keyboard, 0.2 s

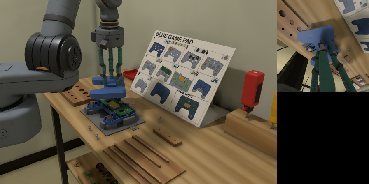R -103 362 931, -1 100 0, 81 1 59, 42. Base. Camera 486, 0 41 91, 100 0 0

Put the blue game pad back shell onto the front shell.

> d3 f1 s18 q8 x8
